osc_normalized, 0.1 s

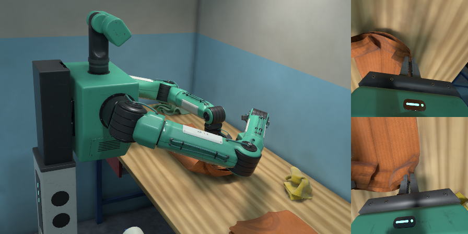R 677 -125 894, 0 28 -96, 100 1 0, 6. L 502 -116 899, 0 3 -100, -100 1 0, 6. Base. Camera -369 -1374 1696, 45 81 -37, 89 -46 6

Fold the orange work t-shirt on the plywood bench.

[0.003, 0.066, 0.077, -0.022, 0.001, 0.000, 0.87, 0.003, 0.069, 0.075, -0.055, 0.004, 0.000, 0.86, 0.000, 0.000, 0.000]
